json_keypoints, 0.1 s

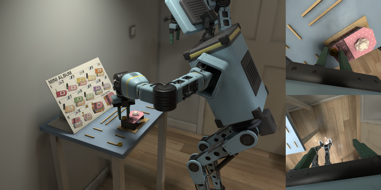R 439 -305 286, 0 0 -100, 0 -100 0, 110. L 415 447 67, -1 0 -100, -73 -68 1, 31. Base. Camera -253 1552 813, 41 -80 -44, -89 -45 0
{"right": {"points": [438.7, -305.0, 406.1, 438.7, -240.0, 286.0, 438.7, -370.0, 286.1]}, "left": {"points": [416.4, 447.2, 187.1, 396.4, 429.6, 67.3, 433.9, 464.8, 67.0]}, "base": [0.0, 0.0, 0.000]}

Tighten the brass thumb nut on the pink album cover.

{"right": {"points": [438.6, -304.9, 406.3, 438.7, -239.9, 286.3, 438.7, -369.9, 286.3]}, "left": {"points": [416.2, 447.2, 187.2, 396.3, 429.7, 67.4, 434.0, 464.6, 67.0]}, "base": [-0.1, -0.2, 0.000]}
